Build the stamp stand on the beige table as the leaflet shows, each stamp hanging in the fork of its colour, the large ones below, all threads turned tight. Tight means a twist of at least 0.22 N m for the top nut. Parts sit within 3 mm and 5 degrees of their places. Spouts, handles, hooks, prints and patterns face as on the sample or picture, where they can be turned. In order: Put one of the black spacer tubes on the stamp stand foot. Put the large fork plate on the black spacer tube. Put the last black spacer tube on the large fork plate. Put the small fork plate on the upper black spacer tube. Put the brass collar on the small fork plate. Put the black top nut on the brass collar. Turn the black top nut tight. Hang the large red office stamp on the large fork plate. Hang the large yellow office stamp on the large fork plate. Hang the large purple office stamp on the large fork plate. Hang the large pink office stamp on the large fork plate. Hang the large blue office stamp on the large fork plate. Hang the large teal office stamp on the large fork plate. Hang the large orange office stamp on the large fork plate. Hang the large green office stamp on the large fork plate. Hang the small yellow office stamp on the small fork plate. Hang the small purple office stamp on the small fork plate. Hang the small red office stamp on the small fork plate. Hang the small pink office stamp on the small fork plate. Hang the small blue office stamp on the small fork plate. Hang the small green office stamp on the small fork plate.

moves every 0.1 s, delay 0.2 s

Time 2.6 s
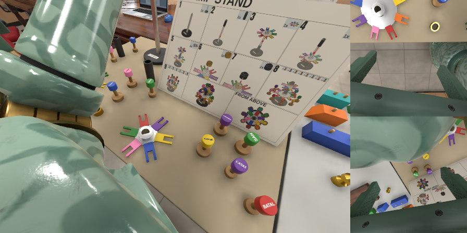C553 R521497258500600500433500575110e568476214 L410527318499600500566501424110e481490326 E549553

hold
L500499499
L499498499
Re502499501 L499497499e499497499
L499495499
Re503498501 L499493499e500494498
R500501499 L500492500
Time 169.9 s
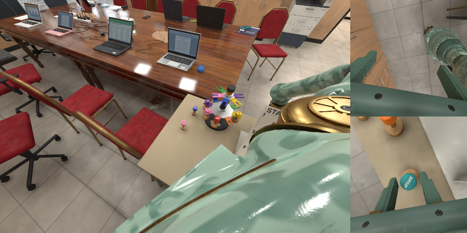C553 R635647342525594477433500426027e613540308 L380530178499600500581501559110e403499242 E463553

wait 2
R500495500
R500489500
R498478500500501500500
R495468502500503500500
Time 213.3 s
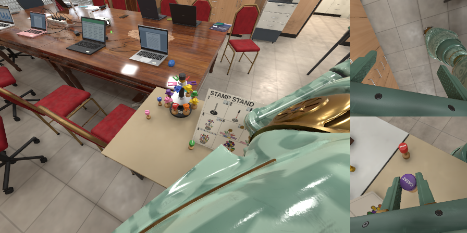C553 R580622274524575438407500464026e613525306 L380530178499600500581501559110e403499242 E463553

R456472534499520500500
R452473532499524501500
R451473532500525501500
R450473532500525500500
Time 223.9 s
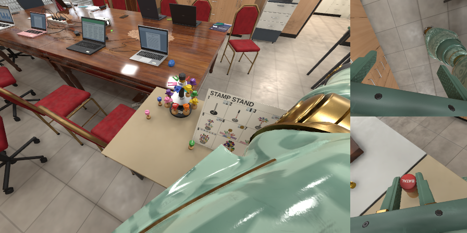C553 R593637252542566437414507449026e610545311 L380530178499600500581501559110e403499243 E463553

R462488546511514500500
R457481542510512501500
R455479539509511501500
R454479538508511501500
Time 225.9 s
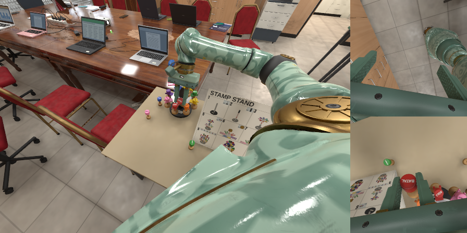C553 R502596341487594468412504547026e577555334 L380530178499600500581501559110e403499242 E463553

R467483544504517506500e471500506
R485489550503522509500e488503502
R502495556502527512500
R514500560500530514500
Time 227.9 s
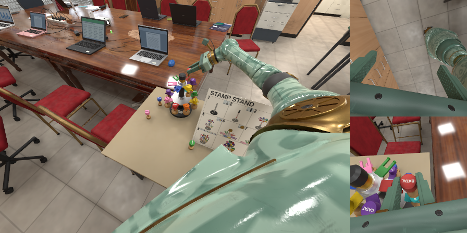C553 R517601405421559517521500598026e585566327 L380530178499600500581501559110e403499242 E463553

hold
R497499496
R494499491
R492500486
R492500484
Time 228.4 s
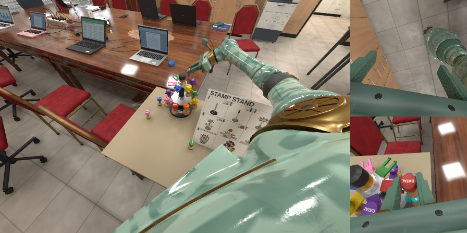C553 R516601404421559517521500598026e585566327 L380530178499600500581501559110e403499242 E463553

R494502487
R496503491
R498504495
R500504498
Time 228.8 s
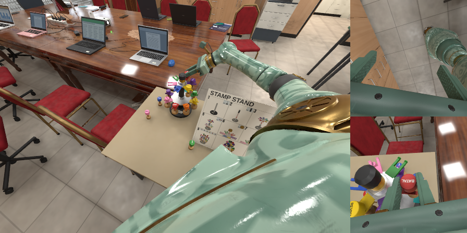C553 R514602398421559517521500598026e589566324 L380530178499600500581501559110e403499242 E463553

hold
hold
R500500500
hold
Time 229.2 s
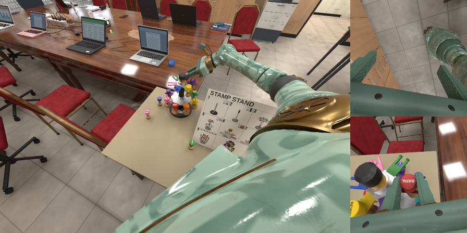C553 R513603398421559517521500598026e590566324 L380530178499600500581501559110e403499242 E463553

R500500500500500500514
hold
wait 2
R501499500
R504497499
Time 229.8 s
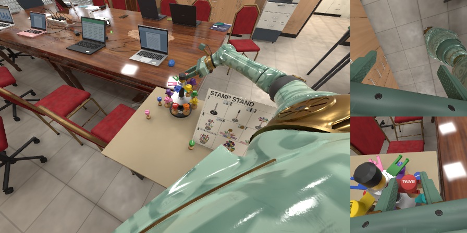C553 R513603398421559517521500598040e589566324 L380530178499600500581501559110e403499242 E463553

R507493498
R509487498
R507480499500499500503
R493475504501499500500
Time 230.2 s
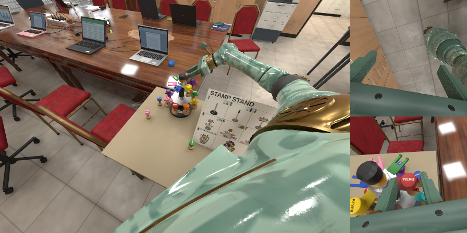C553 R515601397421559517521500598040e591565323 L380530178499600500581501559110e403499242 E463553

R475473509502498498505
R460483509505494493500
R451497507509489487500
R446511503513484481500
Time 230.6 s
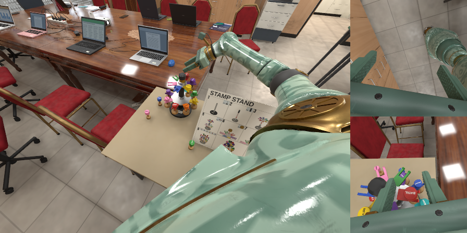C553 R510591400422560516518498598048e588562326 L380530178499600500581501559110e403499242 E463553

R445520500515481478500
R445524498515478477500
R446526497514476476500
R451527492512475477500
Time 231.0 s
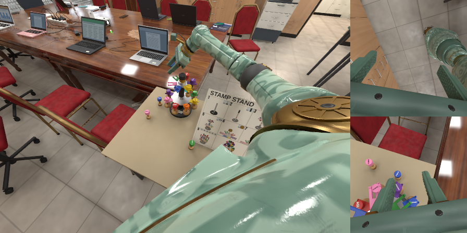C553 R487597401438577511490478597048e567563335 L380530178499600500581501559110e403499242 E463553

R458530483510475478500
R470534471508476480500
R479538461506477482500
R484540455503477483500
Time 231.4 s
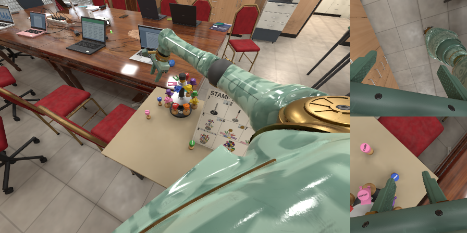C553 R467609396462592506448473581048e539561338 L380530178499600500581501559110e403499242 E463553

R486540453501477483500
R487538453500478484500
R487535456500479485500
R491526468500484489500
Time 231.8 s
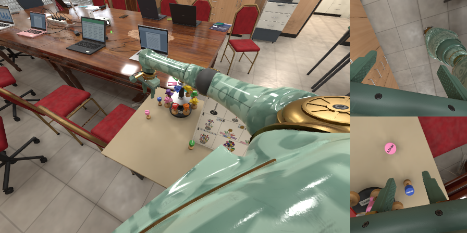C553 R460626377485599502419487557048e529566334 L380530178499600500581501559110e403499242 E463553

R495517479499490493500
R498508490499495496500
hold
hold
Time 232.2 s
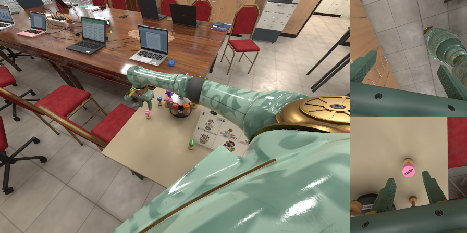C553 R457636365500600500408500539048e520571329 L380530178499600500581501559110e403499242 E463553

hold
R500506501
R500514502
R501523502500501500500
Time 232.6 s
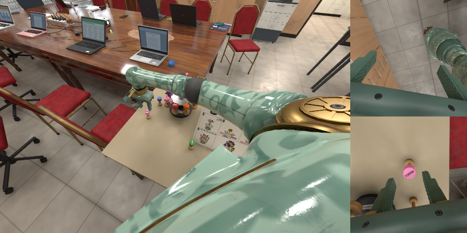C553 R457636365500600500408500539048e519571329 L380530178499600500581501559110e403499242 E463553

R501526503
R501520502
R500511500
R500505500
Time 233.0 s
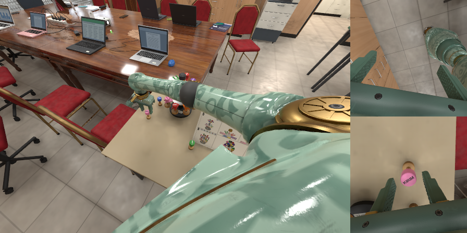C553 R457646366500600499408501539048e515572326 L380530178499600500581501559110e403499242 E463553

hold
R500499500
R500499500501500500468
hold
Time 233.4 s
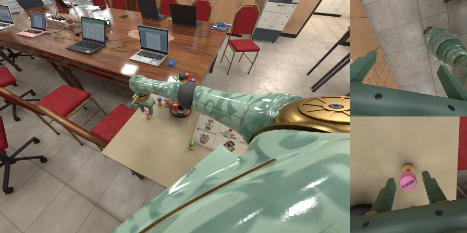C553 R457648366500600500408500539048e513573324 L380530178499600500581501559110e403499242 E463553

hold
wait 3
R501496499
R501490499
R501479500
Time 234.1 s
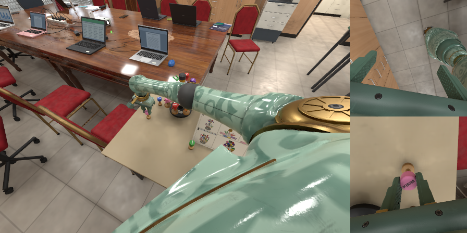C553 R457648366500600500408500539026e513573324 L380530178499600500581501559110e403499242 E463553

R502468502499499500500
R508460505499496500500
R516456509500493500500e525486518
R524455514500490500500e529483519
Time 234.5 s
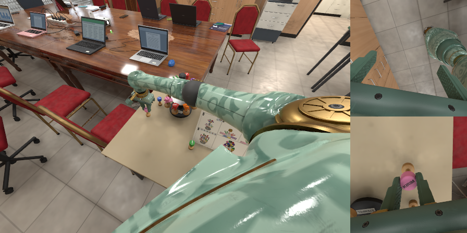C553 R457639366500600500408500539026e518571327 L380530178500600500581501559110e403499242 E463553

R529456516499487500500
R532458519499485500500
R534461520499484499500
R535463521499484499500
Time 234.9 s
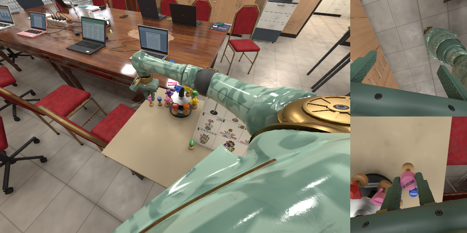C553 R466621372500600501403499525026e529565335 L380530178500600500581501559110e403499242 E463553

R534469520500484499500
R527478516500487500500
R518486511500492500500
R509493505
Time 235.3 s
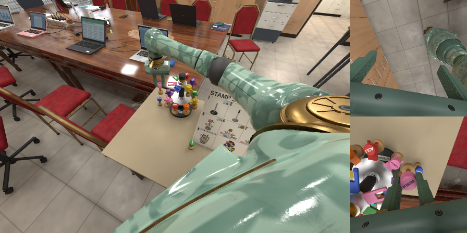C553 R480606380500600500400500502026e540559339 L380530178500600500581501559110e403499242 E463553

R503498501500499500500
hold
hold
R505500500
